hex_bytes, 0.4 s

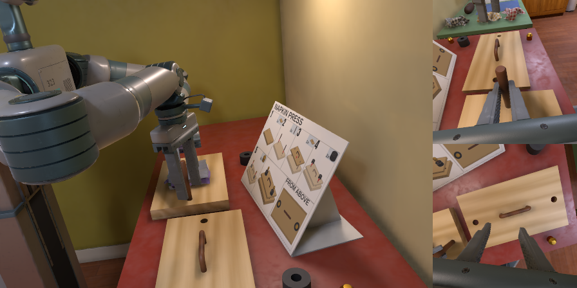R -117 376 708, 5 100 -2, -39 0 -92, 59. L -157 456 914, 10 57 -82, -99 0 -12, 17. Base. Camera 565, -5 36 93, 99 14 0

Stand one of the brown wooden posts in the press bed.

8008008008008008008A57E7800814800800800FF0800800800
